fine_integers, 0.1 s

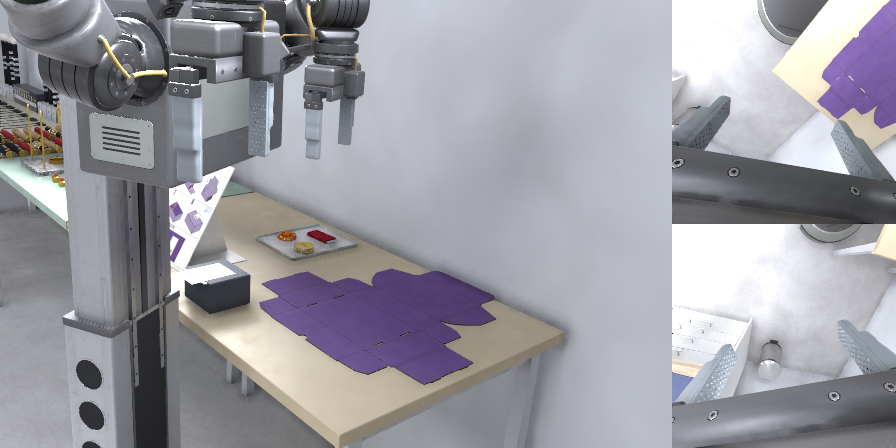R 390 -447 563, 0 0 -100, 0 100 0, 110. L 313 -24 489, 0 0 -100, 0 100 0, 110. Base. Camera 725 -992 716, -36 88 -32, 92 39 6
38986,-44718,56276,14,31395,30,11000,31326,-2448,48871,-2,31402,29,11000,0,0,0

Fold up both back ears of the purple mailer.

39339,-44496,56220,11,31418,2,11000,31579,-2298,48805,-6,31416,3,11000,-2,-1,515
